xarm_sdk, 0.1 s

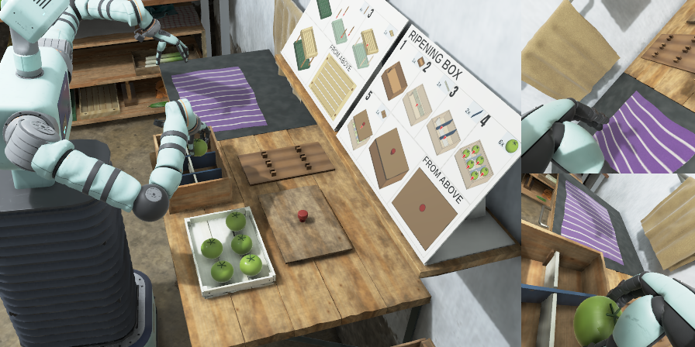R 454 15 144, 0 0 -100, 57 82 -1, 51, tips 13 5 105, 18 69 106, 4 68 105. L 396 364 257, 0 -1 -100, -100 -9 0, 81, tips 12 8 104, 18 -87 105, 3 -87 106. Base. Camera 438 -1366 1149, 12 77 -63, 99 -15 0
right.set_servo_cartesian([454.4, 15.4, 144.0, -179.7, -0.1, 145.5])
right.set_gripper_position(535)
right.move_thumb(12.5, 5.3, 104.7)
right.move_index(17.8, 69.1, 105.6)
right.move_middle(3.6, 68.3, 104.9)
left.set_servo_cartesian([395.7, 364.3, 257.2, -179.8, -0.4, -84.6])
left.set_gripper_position(850)
left.move_thumb(12.5, 7.5, 103.8)
left.move_index(17.5, -86.5, 105.1)
left.move_middle(2.9, -87.0, 105.5)
base.move(0.0, 0.0, 0.0)

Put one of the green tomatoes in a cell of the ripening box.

right.set_servo_cartesian([456.3, 66.9, 142.3, -180.2, 0.1, 146.4])
right.set_gripper_position(382)
right.move_thumb(12.9, 15.6, 104.5)
right.move_index(17.5, 61.7, 105.1)
right.move_middle(3.7, 65.0, 104.4)
left.set_servo_cartesian([395.6, 364.4, 257.1, -179.8, -0.5, -84.6])
left.move_index(17.5, -86.5, 105.3)
left.move_middle(3.0, -87.1, 105.5)
base.move(0.1, 0.2, 0.0)
